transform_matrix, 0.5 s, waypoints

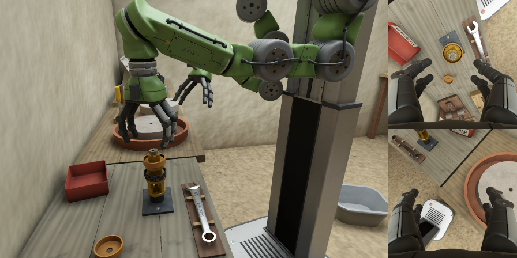R 328 -192 185, 46 35 -82, 50 -86 -9, 126, tips 18 -74 147, 18 74 147, -18 74 147, -18 -74 147. L 571 138 199, 0 0 -100, -75 66 0, 81, tips 18 48 147, 18 -48 147, -18 -48 147, -18 48 147. Base. Camera 670 680 425, -35 -87 -36, -93 37 -1
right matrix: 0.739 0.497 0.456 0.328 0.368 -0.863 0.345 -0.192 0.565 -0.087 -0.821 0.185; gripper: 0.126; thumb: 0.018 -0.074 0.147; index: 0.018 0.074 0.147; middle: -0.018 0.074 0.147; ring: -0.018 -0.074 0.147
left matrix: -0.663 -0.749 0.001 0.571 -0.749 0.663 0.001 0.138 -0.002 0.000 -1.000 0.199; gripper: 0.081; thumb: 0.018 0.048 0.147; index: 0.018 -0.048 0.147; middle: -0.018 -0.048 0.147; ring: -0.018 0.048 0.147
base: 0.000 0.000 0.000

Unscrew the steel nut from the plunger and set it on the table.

right matrix: 0.738 0.497 0.456 0.328 0.368 -0.863 0.346 -0.192 0.566 -0.088 -0.820 0.185
left matrix: -0.669 -0.743 -0.001 0.571 -0.743 0.669 0.002 0.137 -0.001 0.001 -1.000 0.160; gripper: 0.038; thumb: 0.018 0.025 0.147; index: 0.018 -0.025 0.147; middle: -0.018 -0.025 0.147; ring: -0.018 0.025 0.147
